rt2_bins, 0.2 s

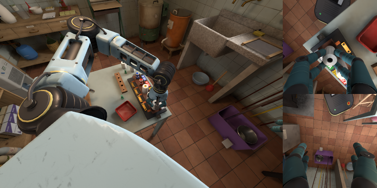R 388 -322 255, 0 0 -100, 38 93 0, 112, tips 19 -66 131, 19 66 131, -19 66 131, -19 -66 131. L 352 113 86, 0 1 -100, -38 92 1, 18, tips 19 17 130, 19 -17 131, -19 -16 131, -19 16 131. Base. Head 35 57. Camera 111 39 548, 44 31 -84, 57 -82 0

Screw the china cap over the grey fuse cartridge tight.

0 128 128 128 128 128 128 0 128 128 128 128 128 128 128 128 128 128 128 128 128 128 128 128 128 192 204 128 132 128 128 123 129 128 123 129 128 133 129 128 128 128 128 128
